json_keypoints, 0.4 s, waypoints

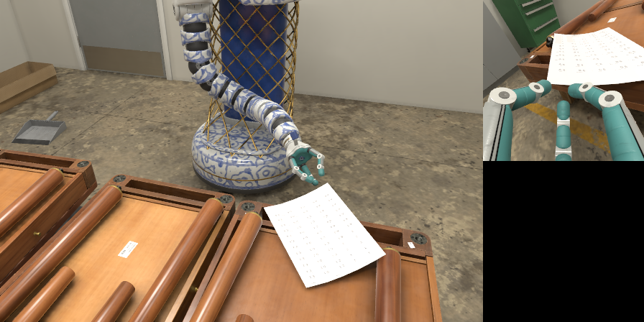R 666 429 143, 78 59 -21, 27 -62 -73, 23, tips 0 -26 147, 13 8 147, -15 9 147. Camera 1622 521 834, -79 -27 -55, -31 95 -2
{"arm": {"points": [572.3, 357.9, 168.2, 659.8, 442.4, 158.5, 671.6, 415.3, 126.7], "thumb": [0.0, -26.3, 146.8], "index": [13.3, 7.9, 146.8], "middle": [-15.0, 8.6, 146.8]}}

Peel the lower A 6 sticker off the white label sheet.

{"arm": {"points": [637.8, 406.7, 162.0, 725.4, 490.9, 151.7, 737.3, 463.4, 120.3], "thumb": [0.0, -26.0, 146.8], "index": [13.2, 7.6, 146.6], "middle": [-14.9, 8.5, 146.9]}}
